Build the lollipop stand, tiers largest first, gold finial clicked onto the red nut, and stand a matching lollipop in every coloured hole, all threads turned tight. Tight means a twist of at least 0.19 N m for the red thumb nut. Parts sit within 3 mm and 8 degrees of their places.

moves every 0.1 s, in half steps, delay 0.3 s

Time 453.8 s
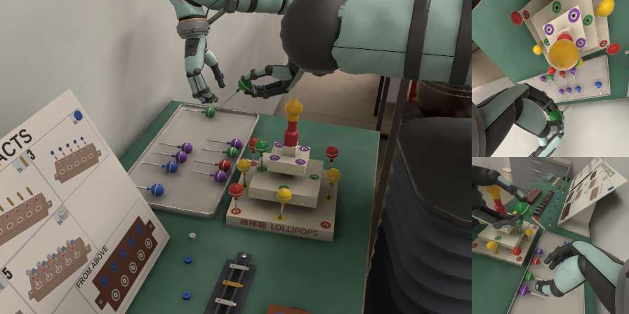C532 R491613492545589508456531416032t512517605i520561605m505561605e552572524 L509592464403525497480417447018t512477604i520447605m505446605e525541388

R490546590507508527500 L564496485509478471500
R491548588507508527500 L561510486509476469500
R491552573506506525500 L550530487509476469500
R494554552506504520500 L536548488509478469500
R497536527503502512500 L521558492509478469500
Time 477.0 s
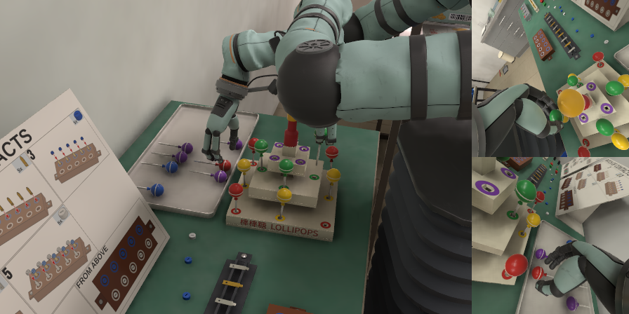C532 R497636471511599513435517426031t513518604i520562605m505562605e567591523 L539608442511593536490465593017t512477604i520447605m505447604e524556378

hold
hold
L500494496497500503500
L499492493492500503500
hold
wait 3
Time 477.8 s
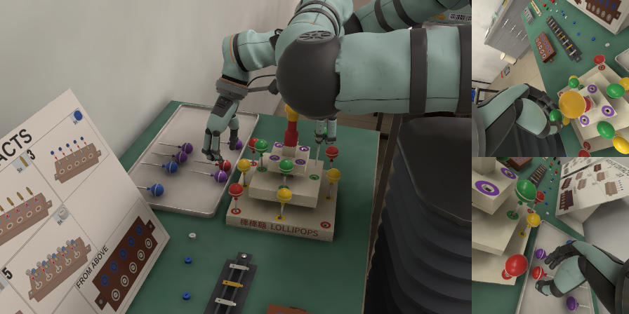C532 R497636471511599513435517426031t513518604i520562605m505562605e567591523 L539607442510594533490468594017t512477604i520447605m505447604e524554379

hold
hold
hold
L502498496498500499500
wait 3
R501510494502496501500 L503510499501500498500
R500524491502494501500 L502524501
R501528492 L500526500503498499500
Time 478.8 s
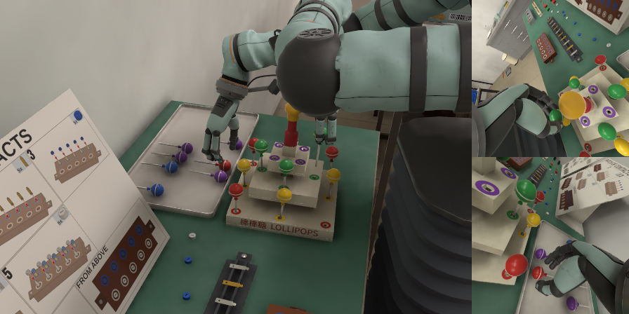C532 R497636471511599513435517426031t513518604i520562605m505562605e567591523 L539607441510594532490469595017t512477604i520447605m505447604e524554379

R502522496t500502500i500498500m500497500 L501520498t501488497i498508498m501505499e506532496
R503512497t500508500i500492500m500492500 L503518497
R503504499t500501500i500499500m500499500 L503516499
Rt501506499i500498499m500498499 L503508499
Rt501511498i499495499m500496499
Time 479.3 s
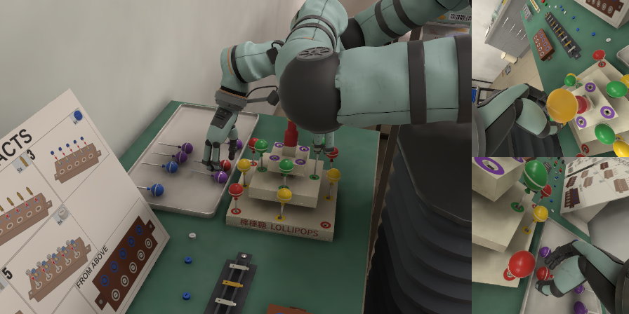C532 R497642470511598514437518424030t513518604i520561605m505561605e567593521 L539613442511594533489468594017t512477604i520447605m505447604e525560379

Rt501514497i499493499m500493498
Rt501511497 L501498498
Ri500494499m500493498
Rt500511497
Ri499494498
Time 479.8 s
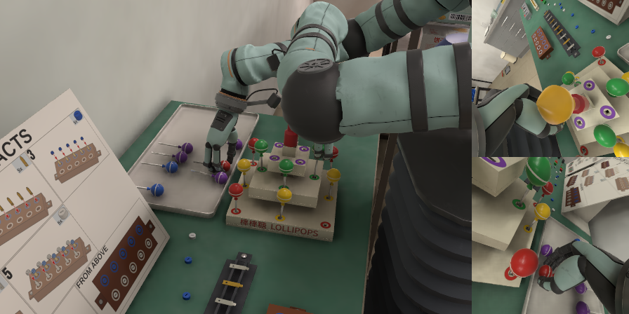C532 R497643470511598514437517424019t513525604i520556605m505557605e567594521 L539615442511594533489468594018t512478604i519447605m506447605e526562379

hold
hold
hold
hold
hold
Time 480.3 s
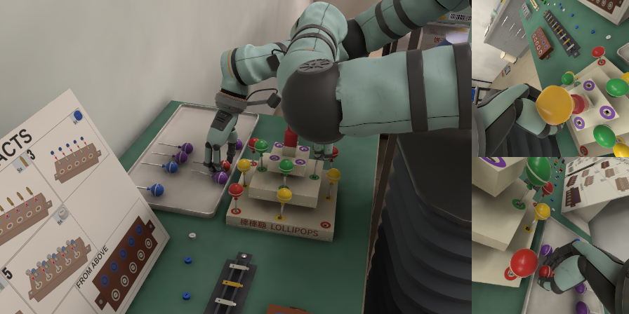C532 R497643470511598514437517424018t513525604i520555605m505556605e567594521 L539615442511594533489468594018t512478604i519447605m506447605e526562379

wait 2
L502508496
L502518496t501491498i499505498m500504498
L503512499500502500500t500497499i500502499m500501499
R502492496 L503502499t500501500i500499500m500499500
R502472496499498497500 Lt500501500i500498500m500498500
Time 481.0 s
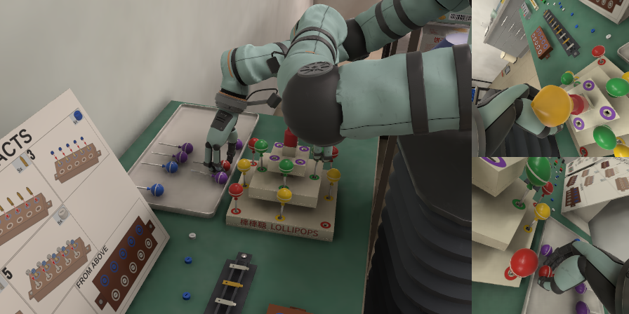C532 R497643470511598514437517424018t513525604i520555605m505556605e567594521 L539617442511594533489468594018t512478604i519447605m506447605e526563379

R502450496498498495500 L502494496t500501500i500498500m500498500
R502440496497496483500 L500474491501498503500t500502500i500497500m500497500
R502436496494492473500 L498450486503492503500t500505500i500493500m500493500
R500434496492490468500 L498440484508482506500t501503500
R501434494493490466500 L501438487512472508500
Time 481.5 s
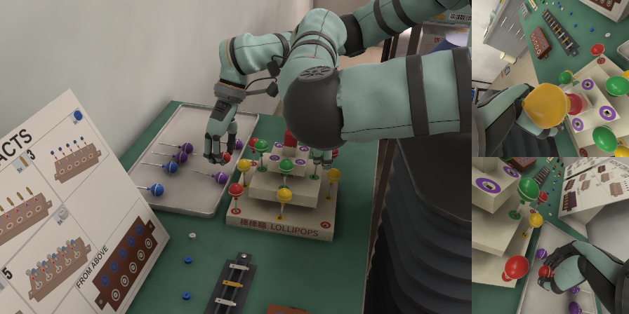C532 R497636469514598513439519423018t513525604i520555605m505556605e565591522 L539617442511594533489468594022t512480604i520445605m506445605e527564379

R501434492493488466500 L504436491511466509500
R503436493492488468500 L505436494511466509500
R505436494492490468500 L503438497511466509500
R507440490492490468500 L502440501511466509500e495464487
R513448480492490468500 L494442508511466509500e497468492
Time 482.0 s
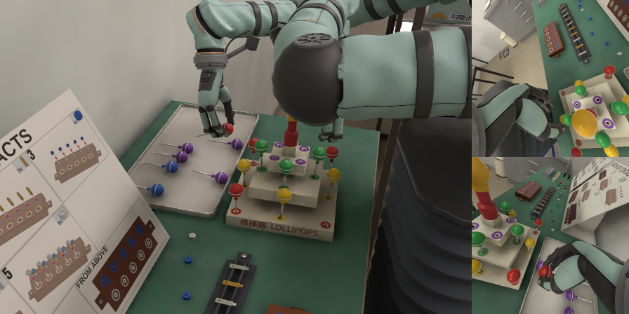C532 R498619468542590509455530416018t513525604i520555605m505556605e553578520 L538601439495591542471459586032t512483604i520438605m506438605e523553372

R520460474493492471500t502512497i500495499 L485446515511466509500
R514476482497496481500 L474456523511466509500
L469466530511468509500
L464478536513468510500
L460488539513466510500
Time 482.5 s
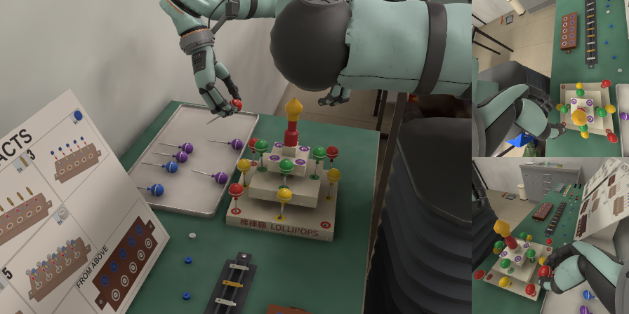C532 R501605464565576508471534411018t513525604i520556605m505556605e544568514 L535585442472584546450446568032t513483604i520438605m506438605e522541370

L459496538513466510500
R503496499 L459500537513466510500
L461506537512466512500
L462514536512466512500
L468528532513466510500
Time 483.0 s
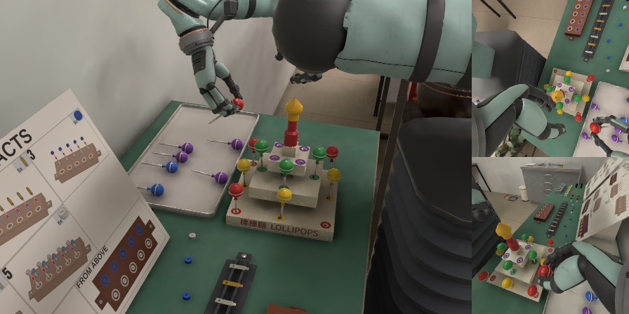C532 R501605464566575508472535411018t513525604i520556605m505556605e543567513 L521582454448575542436434539032t513483604i520438605m506438605e522539376

L475540526513468510500
L486552516512468512500
L496558505512466512500
L493558501511468509500
L486548502509474509500e506544505
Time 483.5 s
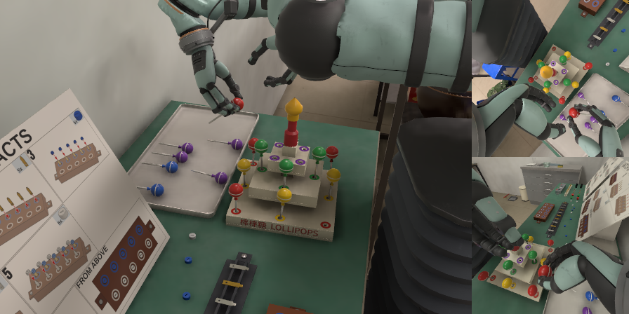C532 R501605464566575508472535411018t513525604i520556605m505556605e543567513 L513589462431566531434426513032t513483604i520438605m506438605e524544382

L490528502506486505500
hold
hold
hold
hold
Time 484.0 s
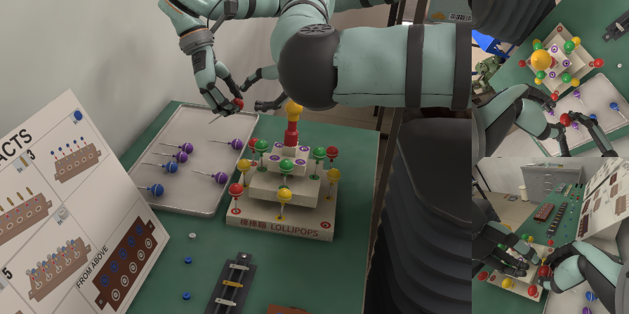C532 R501605464566575508472535411018t513525604i520556605m505556605e543567513 L510601463421559519439421492032t513483604i520438605m506438605e525554383

hold
R503496497
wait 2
L488504497504502495500
L477512498506506492500
L477514498505504494500
L484510502t500496500i500502500m499502500
L492504503t500494500i500508500m499507500
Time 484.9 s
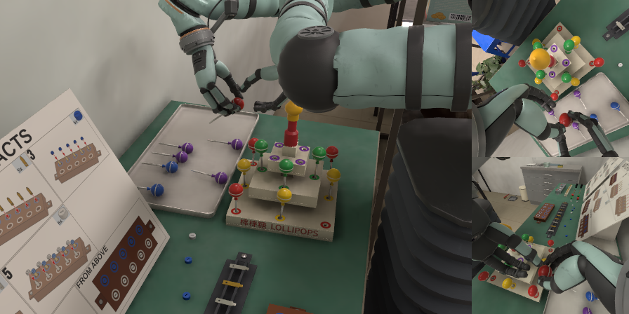C532 R502605464566575508472535411018t513525604i520556605m505556605e543567514 L509602463423560521438422492032t513483604i520438605m506438605e525555382

L497502501i501510500m500510500
Lt500495500i500504500m500504500
Lt500501500i500504500m500504500
Lt501495499i499502500m500500499
Rt500509497i499496499m500495498 Lt501490498i499504499m500502499
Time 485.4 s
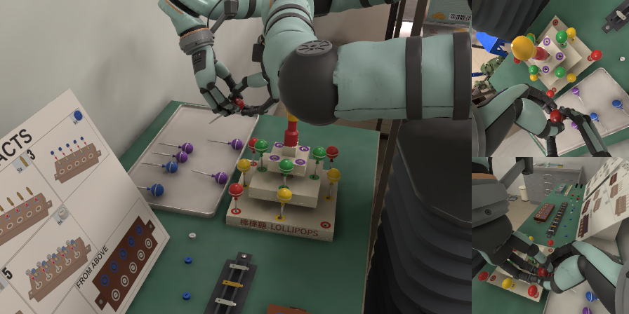C532 R502605464566575508472535411018t513525604i520556605m505556605e543567514 L504605463425562523435424491022t513479605i520445605m505444605e526558382

Rt500503500i500499500m500498500 Lt501485496i499505498m500504498
Rt500499500i500501500m500501500
Rt500499500i500501500m500501500 Li499508498m500506499
R501494498t500499500i500502500m500502500 Lt502487497
R489480495t500498500i500502500m500502500 Lm499506498
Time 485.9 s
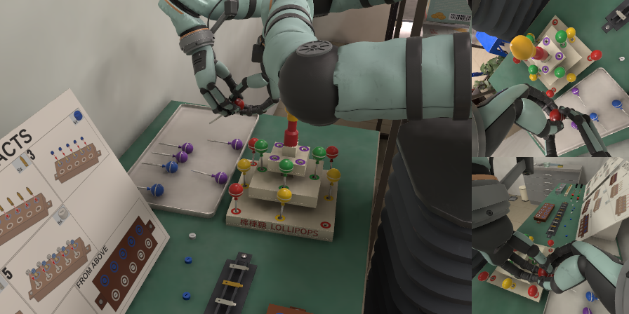C532 R502605464566575508472535411019t513524605i520556605m505556605e543567514 L504605463425562523435424491018t512477604i520446605m506447604e526558382

R477470496501502503500t500496500i500504500m500504500 L506494496
R480488511503504508500t500495500i500503500 L532484492501500494500
R490512528504504515500m500502500 L561474490499500487500
R501530542505506524500t500497500 L584472489498500479500
R511546549507510529500e547546547 L595472488499498473500
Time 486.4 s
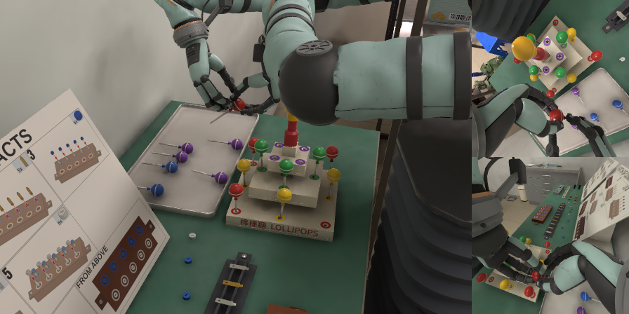C532 R498602465564576508470535411028t513520605i520561605m505561605e541565512 L507604463426563523434426491017t512477604i520446606m505447605e525557381

R515552550508510532500 L601474486500498471500
R514552548508510532500 L601474484500498471500
R513552545508510532500 L601478480499498469500
R515554544508508532500 L600482473499498469500
R515556544506508531500 L590492457501498470500
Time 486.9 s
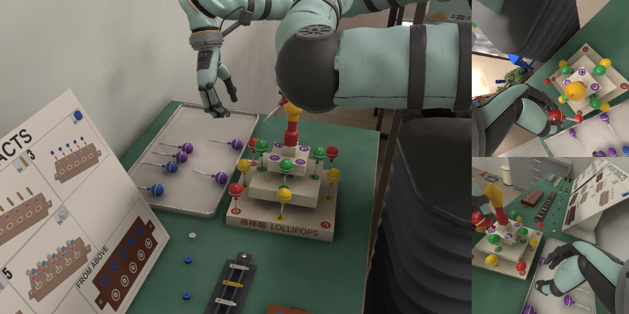C532 R498614477545589509455531416031t513517605i520561605m505562605e551573522 L530599460440577522420440491017t512477604i520446606m505447605e524553380

R514556541507510529500 L575506441501498470500e497534453
R512556532507508527500 L539524423499498469500e501552426
R508552521505506522500 L503538411499500469500
R505530509503504512500 L474546412499500469500
R502508501 L459550416498498471500
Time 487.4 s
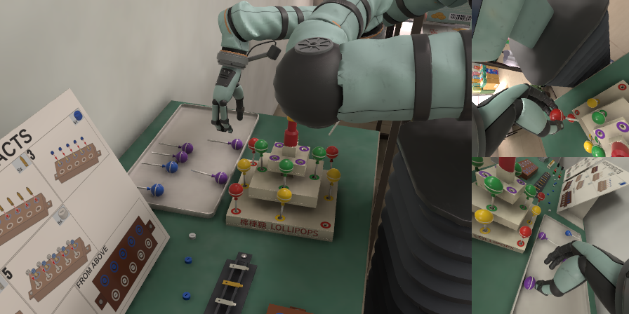C532 R501630489518598512440521422032t513517605i520561605m505562605e570585532 L553598448463590521407465489017t512477604i520446606m505447605e523554374

L456554423498498471500
L460554432499498473500
L474552451499498482500
L486546472499500488500
L495526487
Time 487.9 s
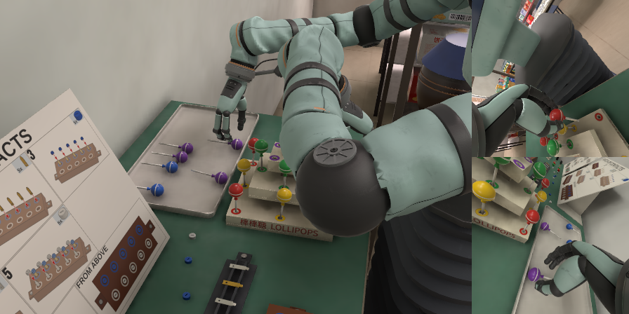C532 R501636492511599513437517424032t513517605i520561605m505562605e577590533 L545613426490597520401492488017t512477604i520446606m505447605e528568347

L502506496
hold
L503498499500500500500
hold
hold
hold
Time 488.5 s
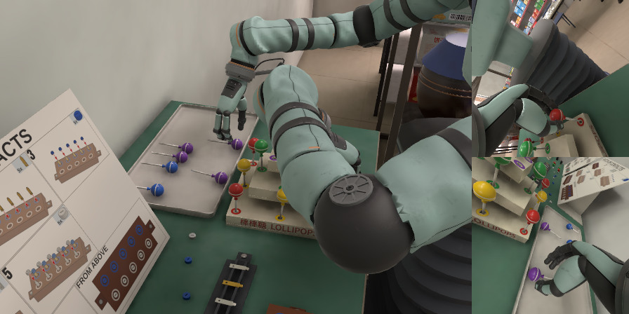C532 R501636492511599513437517424032t513517605i520561605m505562605e576590533 L542621420498598520401500488017t512477604i520446606m505447605e532574341

R503496499
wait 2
R508512497 L500498504498500499500
R512526497 L499500506497500497500t500487496i499508497m500504498
R510526498 L500508504
R505520498t500503500i500497500m500497500 L502514501
R503512497t500505500i500495500m500494500 L503518499
R501504498t500505500 L503516499
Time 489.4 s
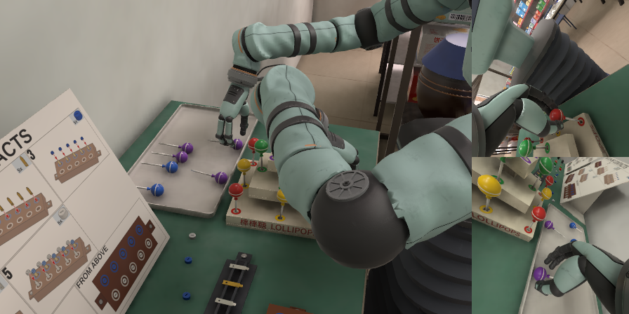C532 R503640491511598513437517424032t513517605i520561605m505562605e578591532 L542622421499598518401502488017t512477604i520446605m505447605e531574342

R501500498t500505500i500495500m500494500 L501508498
Rt499504500i500495500m500495500
Rt500501500i499500500m500499500
Rt500506498i499499499m500498498 Lt503487497
Rt501511497i499497499m500495498
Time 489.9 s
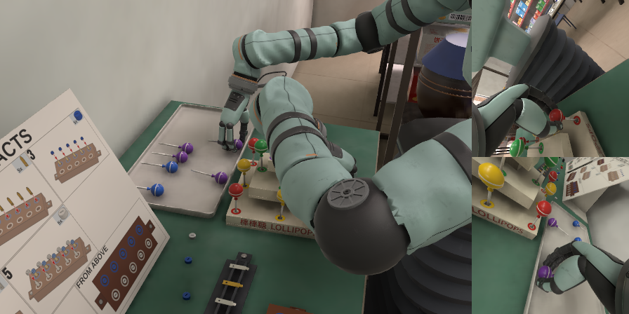C532 R503643491511598513437517424020t513522605i521555605m505555606e578593531 L542626422500598518401502488017t511477604i520447605m505447604e532577343

Rt501513496i499495498m500493497
hold
R500496500t500508498i500496499m499494498
hold
hold
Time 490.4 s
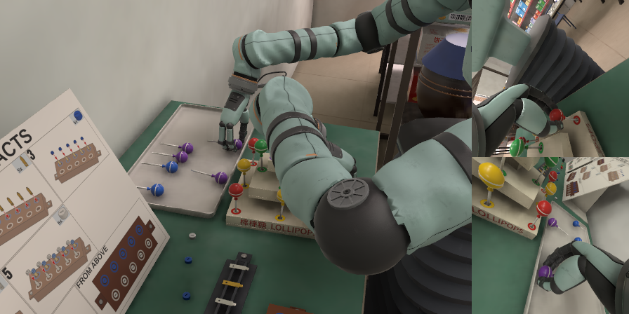C532 R503643491511598513437517424018t513524604i520555605m506555605e579593531 L542626422499598518401502488017t512477604i520446605m505447604e532577343

hold
hold
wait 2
R500472496501500498500 L503510499
R495446491499498493500 L503518499t501490497i499506498m500503499
R480436480495494482500 L503512497t500497500i500502500m500501500
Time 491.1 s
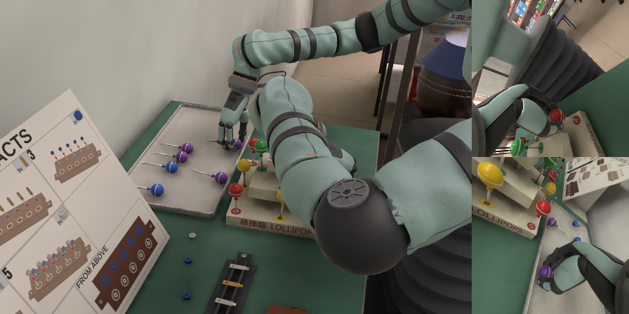C532 R503643491511599513437517424018t513523604i520554605m505555605e578593531 L542626422499598518401502488017t512477604i520446605m505447604e532577343

R466434467493492473500 Lt500501500i500499500m500499500
R461434456492490468500 L501498498t500501500i500499500m500499500
R463438450493490466500 L501494498499502502500t500501500i500498500m500498500
R478438446493490466500 L502472495t500502500i500498500m500497500
R497436444492490468500t500511497i499496499m500494498 L504444491499500506500t500505500i500495500m500494500
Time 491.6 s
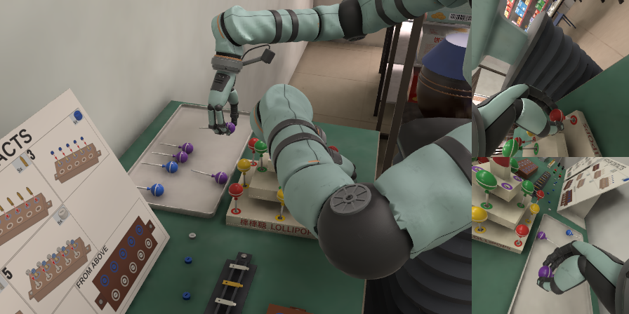C532 R498629486526596510444523420018t513523604i520554605m505555605e567585530 L542629422499598518401502488020t512479605i520445605m505446605e533579343

R515438443492490468500t500509498 L506422492499498517500t501504500i500495500
R526442446494490469500 L507406494497496525500e478438490
R533448451493490471500 L507398499496496529500i500498500m500498501e476428500
R533456460493492473500 L504398502495496531500
R521474477497496483500t500511497 L496402514495494531500m500499500
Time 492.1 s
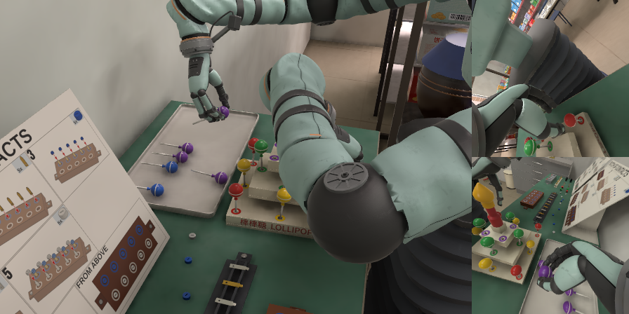C532 R496612471554584508462533414018t513523604i520554605m505555605e548572518 L542616420490598517401492488030t512483605i520440605m505440605e530571341

R508490493498498495500t500513496i499495499m500493497 L487410529495496531500
Rt500509498i500497500m500495499 L474426552495496531500
Rm500495498 L462446571495496531500
L453468580497496531500
L450484583497496531500
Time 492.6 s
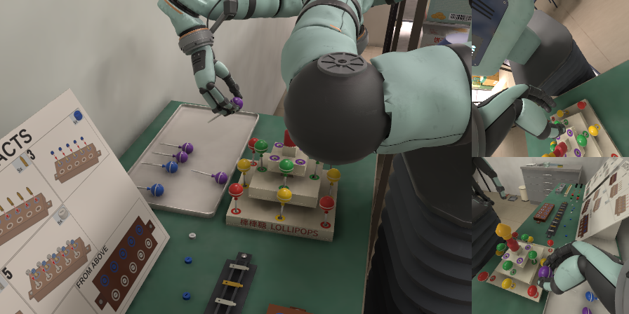C532 R501605464566575508472535411018t513524604i520554605m505554605e543567513 L539589424460591512409462484032t512483605i520439605m505438605e523547346

L450494583497496531500
L450502583498496534500
L450514583498496534500
L453526580496496533500
L463550562496496533500e519540570
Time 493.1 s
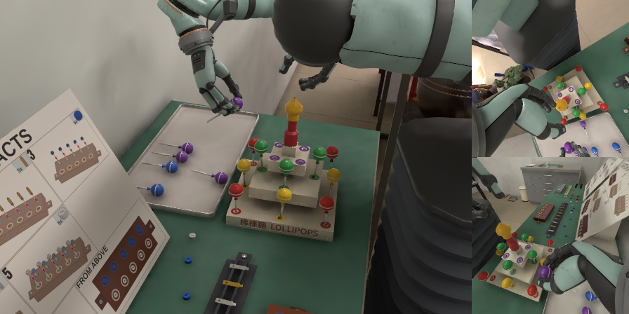C532 R501605464566575508472534410018t513523604i520554605m505555605e543568513 L523583450432574505427434483032t512483605i520439605m505438605e523535375

L476572539499496532500
L479576517498496528500
L479564502499498522500
L486538496499500513500
hold
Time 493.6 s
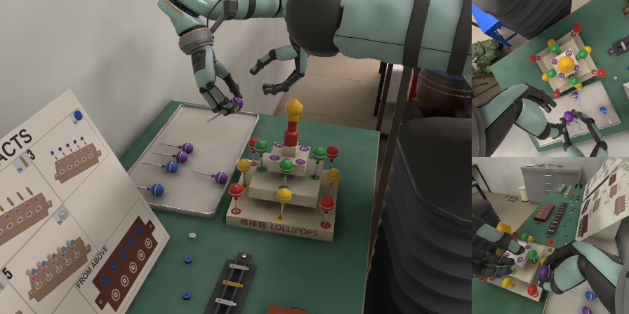C532 R501605464566575508472534410018t513523604i520554605m505555605e543567513 L513595464415553500448416483032t512483605i520439605m505438605e527541392

hold
hold
hold
L486508496503502499500
L473516497
L473514497501500498500
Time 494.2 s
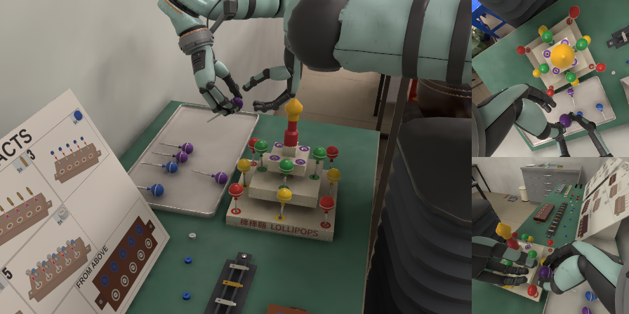C532 R501605464566575508472534410018t513523604i520554605m505555605e543567513 L510602464411546499455412483032t512483605i520439605m505438605e528547394

L480508495t500496500i500503500m500502500
L490504498t500494500i500505500m500508500
L498500499t500494500i500505500m500510500
L501498498t500500499i500506500m500505500
Rt502510498i499496499 Lt500501500i500506500m500503500
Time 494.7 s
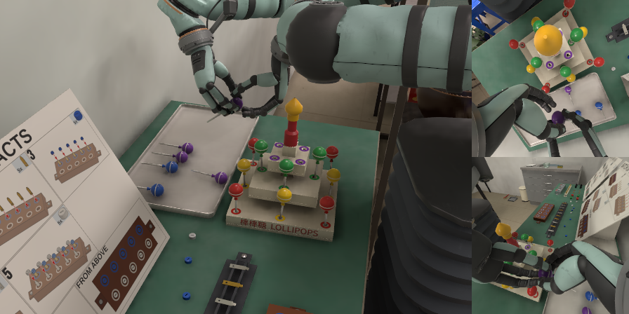C532 R501605464566575508472534410018t513523604i520554605m505555605e543567513 L505606464412547499453413483031t513483605i520439605m505439605e528550393

Rt502511497m500494498 Lt500494499i500501500
Rt501508498i499497499m500495498 Lt501488498i499502499m500503499
Rt500503499i500499499m500498499 Lt501483496i499504498m500505498
R503496497t499499500i501500500m500501500 Lt501485496m500505497
R503496497502502501500t499499500i500501500m500501500 Lt501485496i500506498m500507497
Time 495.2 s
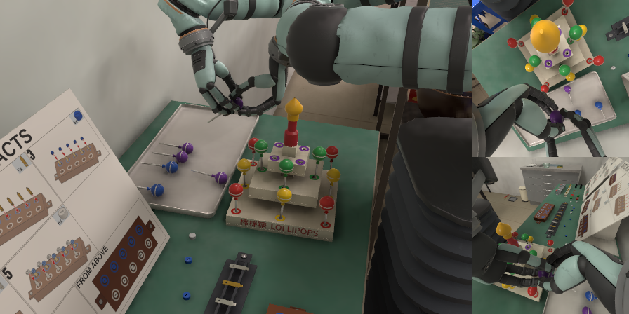C532 R501605464566575508472534410018t513523604i520554605m505555605e543568513 L504606464412547500454413483021t513481605i520447606m505447605e528550393

R499492497t500498500i500502500m500502500
R488480497t500498500i500503500m500502500 Li499506498
R476468494t500495500i500506500m500505500 L503494497501500498500
R473468492t500496500 L514484493502496490500
R475474493 L525474489504492482500
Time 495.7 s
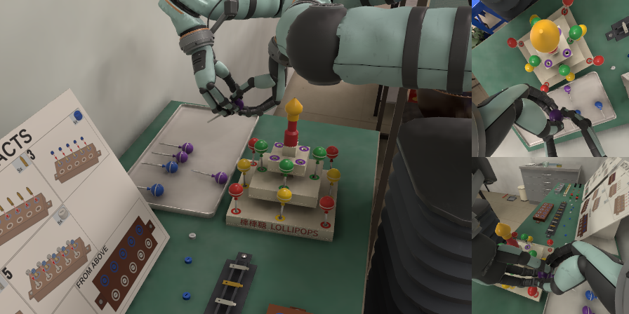C532 R501605464566575508471535411022t512522605i520556605m505557606e543567513 L504606464412547500454413483018t513478604i520447605m505447605e528550393

R474484495 L527472488505486474500
R474492495 L523476488507484470500
R485496495 L519476487508484468500
L520476485506484468500
L520478485506484468500
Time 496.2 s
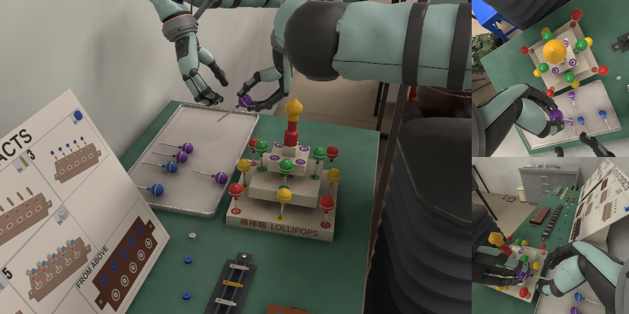C532 R493598463566574507471535411032t512517604i520562605m505562606e537560504 L509602462421561495442422476018t513478604i520446605m505447605e527547390

R504496500 L520478485508484468500
L520478485508484468500
L519480482506484468500
L517482481507484466500
L517482481508482467500
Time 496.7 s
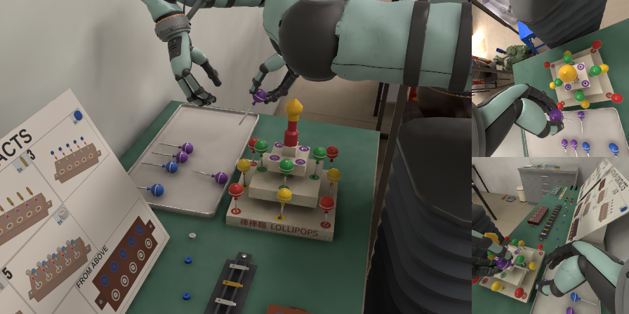C532 R491598463566575508471535411032t512517604i520562605m505562606e537560503 L514598459442581489427442463018t513478604i520446605m505447605e525546386

L520486480506482468500
L520494480505484469500
L515508485505488474500
L509520491505490478500
L504514495503494488500
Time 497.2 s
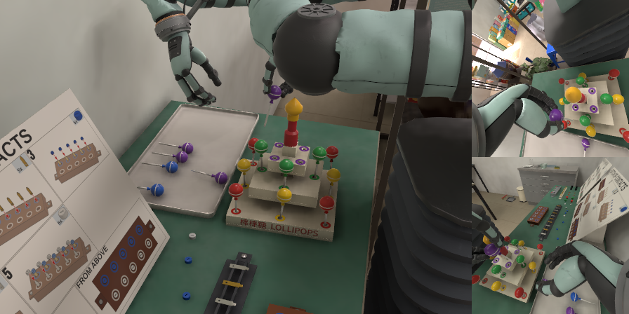C532 R491598463566575508471535411032t512517604i520562605m505562606e537560503 L520594454472595488420470448018t513478604i520446605m505447605e523547379

L503504497
L503498499500500500500
hold
hold
hold
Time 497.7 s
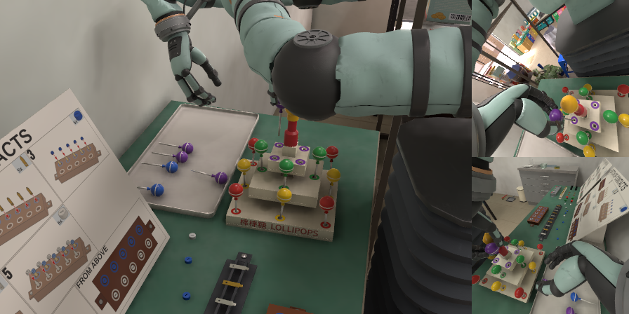C532 R491598463566575508471535411032t512517604i520562605m505562606e537560503 L522597452488599490421484441018t513478604i520446605m505447605e523553375

hold
hold
R505496498
hold
hold
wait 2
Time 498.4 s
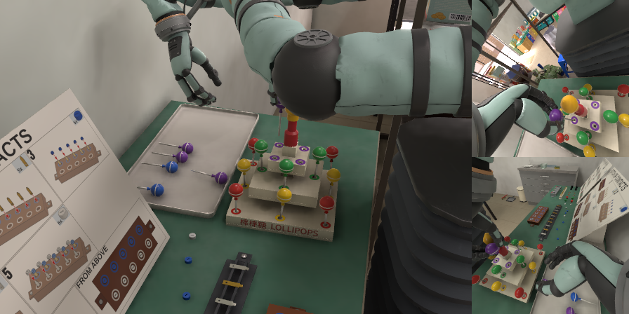C532 R491598463566575508471535411032t512517604i520562605m505562606e537560503 L522597453488599489421484441018t513478604i520446605m505447605e523552375

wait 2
L503508499506500496500
L502518501510500492500
L501520498
L501518498
L503518499
L503516499
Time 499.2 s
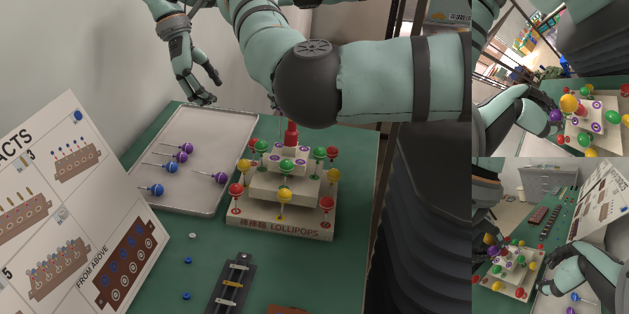C532 R491598463566575508471535411032t512517604i520562605m505562606e537560503 L522599453492599493420489440018t513478604i520446605m505447605e524556374

L503508497
hold
hold
L501496498
L501498498
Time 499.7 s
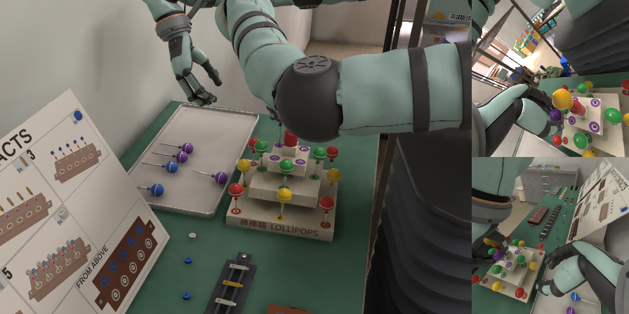C532 R491598463566575508471535411032t512517604i520562605m505562606e537560503 L522604453492600494420490440018t513478604i520447605m505447605e524559374

L503508499
L503518499t501490498i500504499m499506498
L501512498t500496499i500501499m500502499
Lt500501500i500499500m500499500
L503498499500502500500t500501500i500499500
R503502497501500503500 L504492500t500502500i500498500m500498500
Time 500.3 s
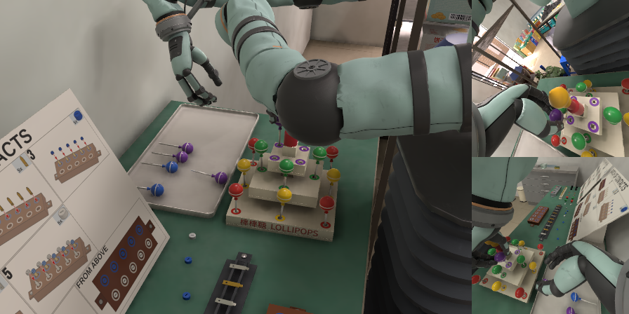C532 R491598463566575508471535411032t512517604i520562605m505562606e537560503 L522607453492600494420490440018t513478604i520446605m505447605e525561374

R506524496505506513500 L508466501t500502500i500497500m500497500
R511548494507512527500 L517440506t500504500i500495500m500493500
R514560493507514534500e538562541 L543436517t500503500
R514564493509514535500 L569452527i500497500
R512564492509514535500 L583488531
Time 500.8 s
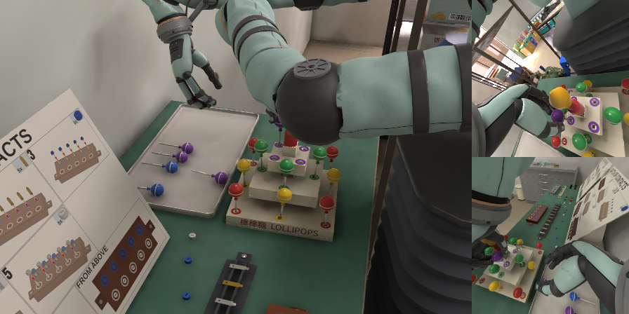C532 R491601463563577508468535412032t512517604i520562605m505562606e538562506 L523604453492600494420490441023t513480604i520444605m505445605e524559375

R512564492509514535500 L586520532i500499500
R510564492509514535500 L576534530501500498500
R510564492509514535500 L562532523
R510564493509512533500 L536518512
R509558495507510527500 L513504501
